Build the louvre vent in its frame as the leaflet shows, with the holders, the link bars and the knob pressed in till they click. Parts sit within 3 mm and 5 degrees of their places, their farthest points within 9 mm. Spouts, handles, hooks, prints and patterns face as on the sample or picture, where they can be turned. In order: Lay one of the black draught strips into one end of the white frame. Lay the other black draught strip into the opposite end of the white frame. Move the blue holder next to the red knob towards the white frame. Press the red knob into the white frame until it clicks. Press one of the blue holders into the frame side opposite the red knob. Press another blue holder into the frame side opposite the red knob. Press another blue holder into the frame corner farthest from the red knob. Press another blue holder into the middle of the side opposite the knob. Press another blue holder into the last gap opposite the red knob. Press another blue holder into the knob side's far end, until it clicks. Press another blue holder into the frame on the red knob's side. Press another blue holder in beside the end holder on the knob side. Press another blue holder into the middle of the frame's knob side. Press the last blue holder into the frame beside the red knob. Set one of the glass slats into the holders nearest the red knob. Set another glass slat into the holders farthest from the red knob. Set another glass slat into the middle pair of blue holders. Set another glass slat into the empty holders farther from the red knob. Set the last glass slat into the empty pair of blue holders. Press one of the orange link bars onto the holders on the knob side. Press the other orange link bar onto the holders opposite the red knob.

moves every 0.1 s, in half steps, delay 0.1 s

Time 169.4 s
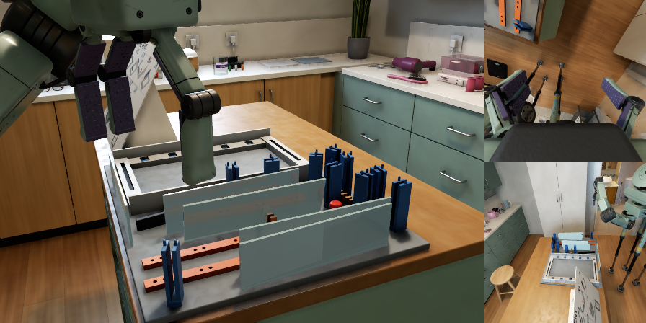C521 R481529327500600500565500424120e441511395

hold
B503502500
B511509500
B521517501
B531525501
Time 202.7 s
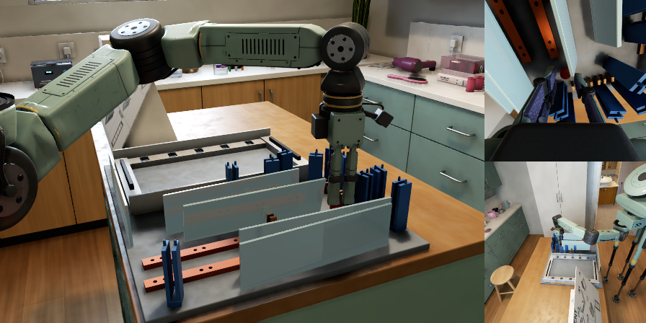C521 R540586424500600500491500600032e455527454

R498524501
R500512500
R502504499500500500468
hold
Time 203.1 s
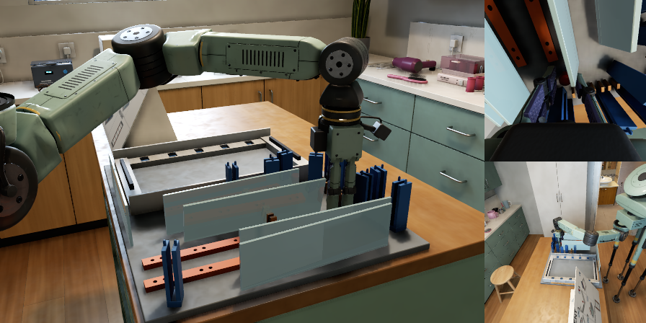C521 R540590425500600500491500600032e455529454

hold
hold
hold
hold
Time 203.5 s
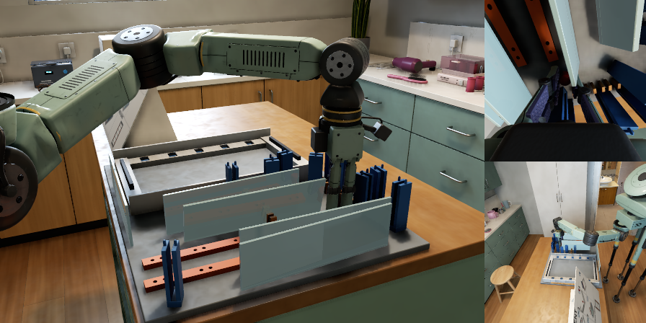C521 R540590425500600500491500600020e455529454

hold
hold
R500498500
R500480500
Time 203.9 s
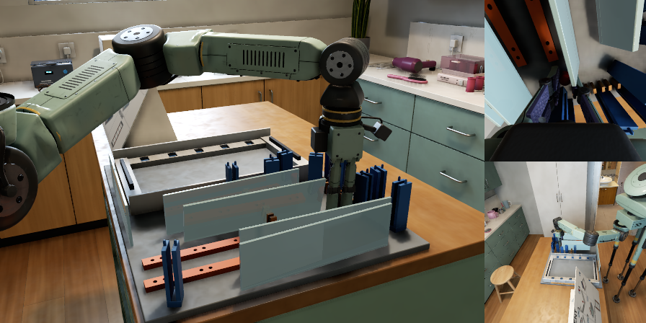C521 R540590425500600500491500600019e455529454

R500458500
R498432501
R498418501
R497420500
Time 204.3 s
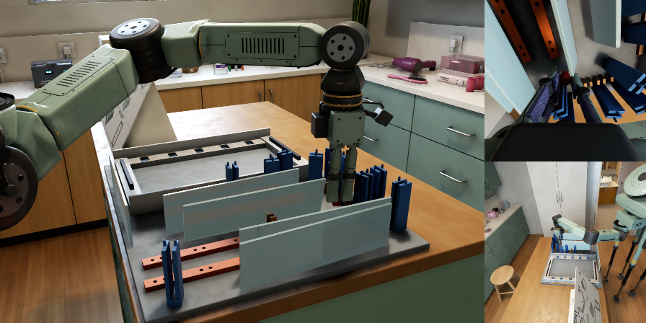C521 R540581425500600500491500600019e455525453

R490434500
R463450506498496501500e472492512
R433460513498494501500e446506531
R402474520500490500500e416502540
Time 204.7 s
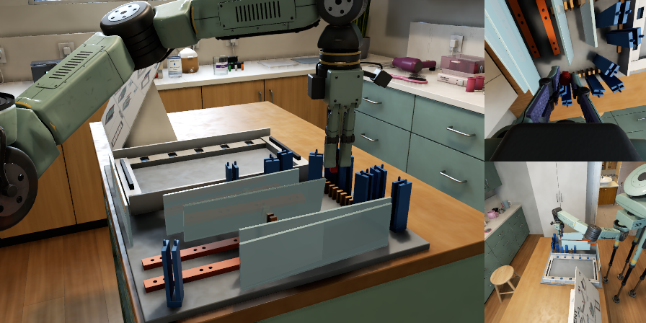C521 R537566425500600500490500599019e452519452

R384486523500488500500
R374494522498488501500
R371498522500488503500
R370502523500488503500
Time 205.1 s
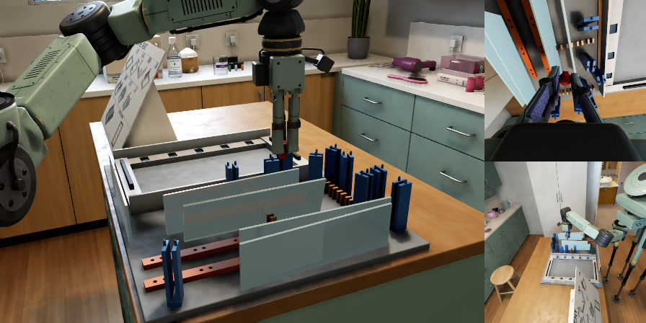C521 R513562430502600500482500598019e429519460

R374502522498488504500
R374502522498488504500
R371502522500488503500e366512484
R370504523500486503500e361516473
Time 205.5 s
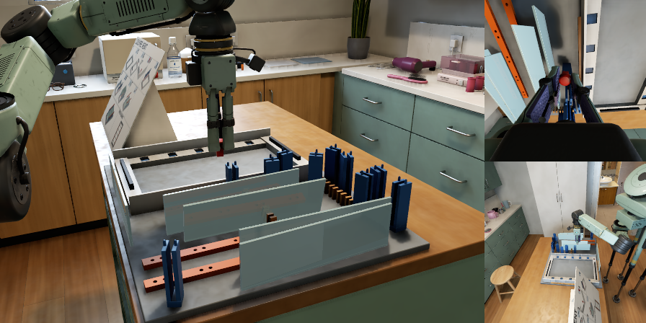C521 R482562435501600500472500596019e394522461

R371510522500486503500e367528467
R382522520498488501500e376540463
R399534517498490501500e390534455
R424548514500494503500e415522455
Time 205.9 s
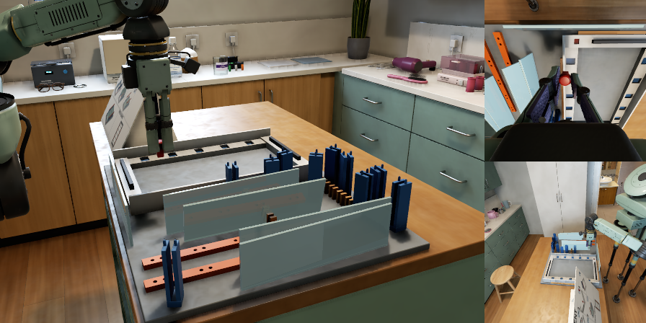C521 R456565439501600500463500593019e366529453

R455556509500496503500e442502460
R482548503e471496476
R494534502
R500518500
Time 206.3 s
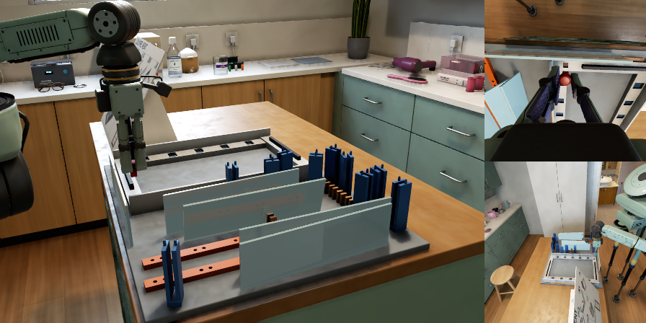C521 R447576441500600500461500592019e358530447

hold
hold
hold
R498508501
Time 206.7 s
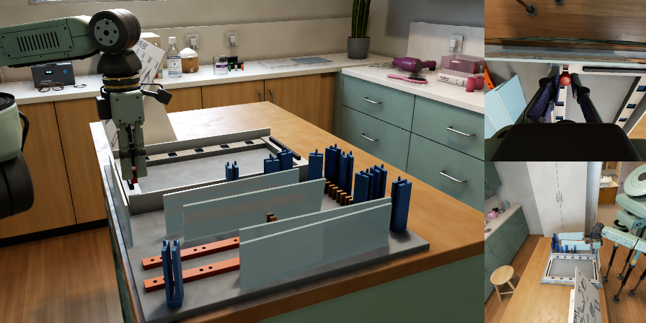C521 R447577441500600500461500592019e358530447

R496516501499502498500
R497522500
R500524500
R500524500
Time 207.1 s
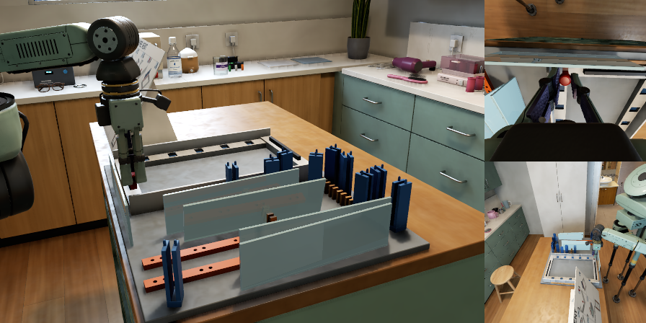C521 R447582441501600499462501592019e357533447

R500520500
R500516500
R500512500
R500512500
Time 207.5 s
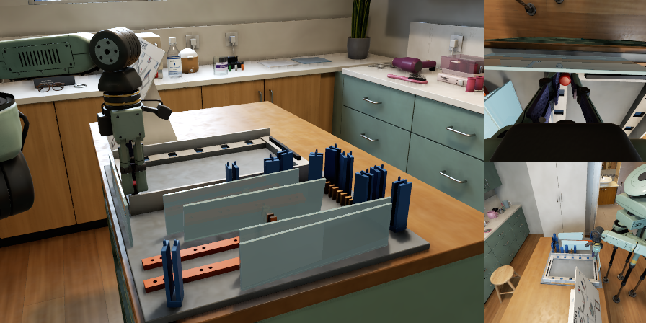C521 R447585441501600499462501592019e357535448

R500512500
R500514500
R500514500
R500516500
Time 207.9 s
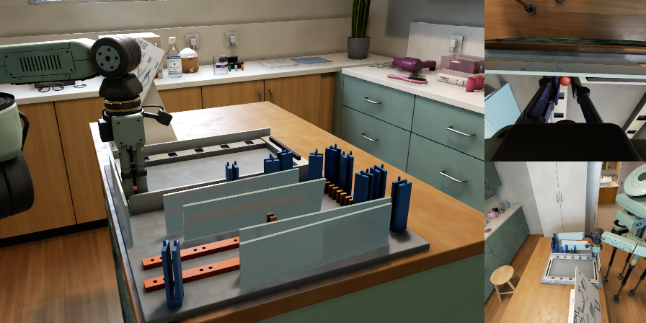C521 R447588441501600499462501592019e357536448

R500518500
R500524500
R501528502
hold
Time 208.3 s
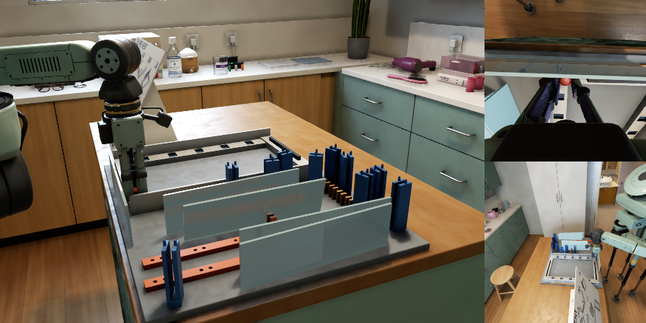C521 R447589441501600499462501592019e357536448

R500526500
R500518500
R500510500
R500506500
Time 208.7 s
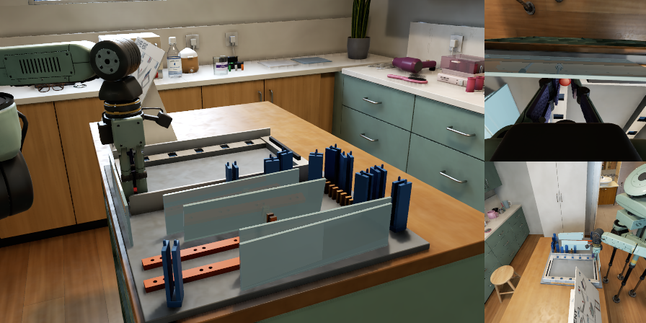C521 R447589441501600499462501592019e357536448

R500504500
R500502500
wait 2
R500502500500500500510
R500502500500500500507
hold
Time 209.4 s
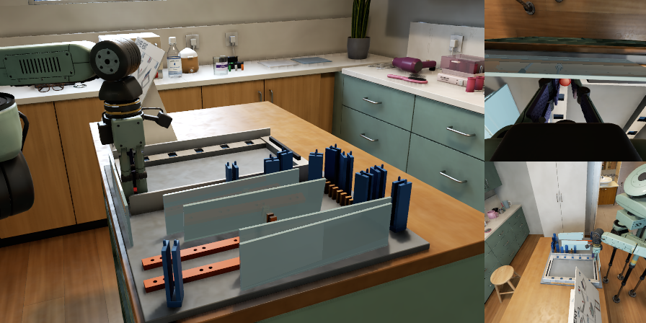C521 R447589441501600500462501592022e356536448

hold
R501492502
R501478502
R503464500
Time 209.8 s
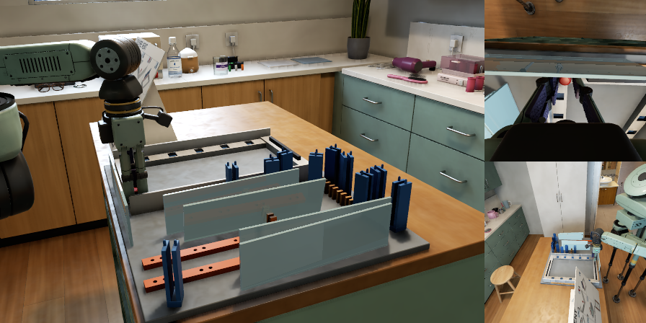C521 R447587441501600500462501592026e357535448

R503454500
R504442499498500501510
R507426495
R511416480500504500500
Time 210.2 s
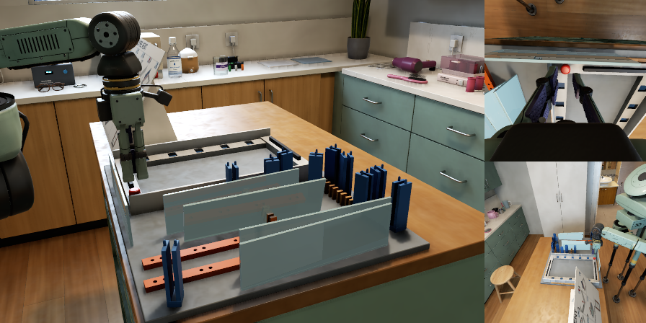C521 R448576441500600499462501592027e358531447

R515416458500508500500
R523426432500512500500
R533444408500516500500e564466526
R539466392498518501500e581472536
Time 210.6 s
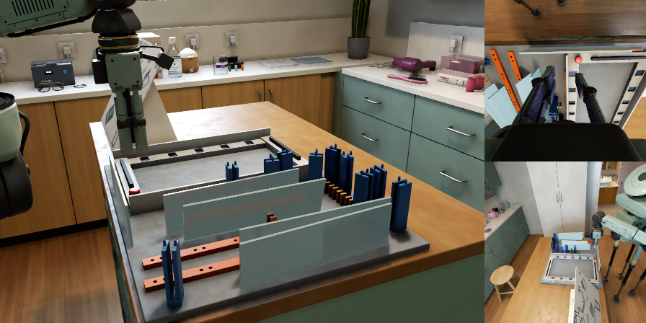C521 R452558430501600500468500595036e364521447

R543486387498518501500e602476541
R545496383500520500500e609468531
R545502383498520501500e630472528
R545504380498520501500e665490533
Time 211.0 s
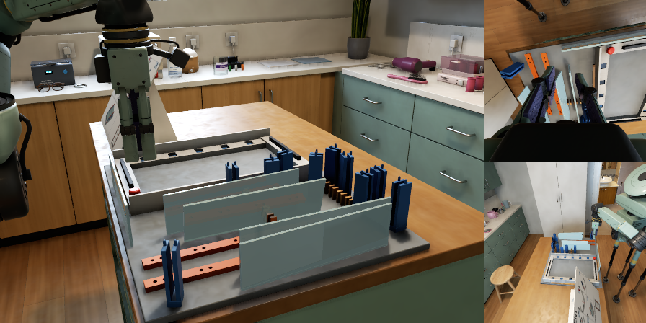C521 R462555402500600500484499599036e392512456

R548506383499520498500e689510526
R546512387499520498500e695520507
R541520398497516500500e669516484
R533530418497514500500e636520478
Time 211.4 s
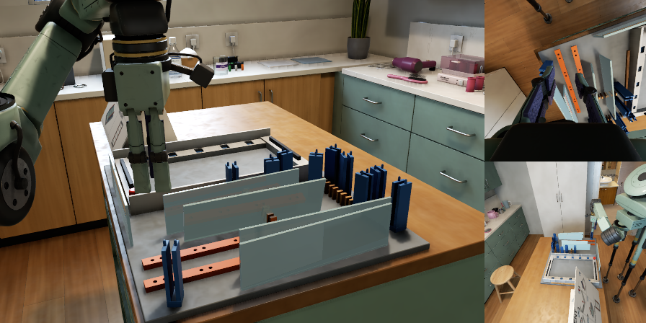C521 R472557378500600501498499600036e432514457

R521542443497510500500e589520481
R513544466e549516490
R505536487499502498500
R500524497
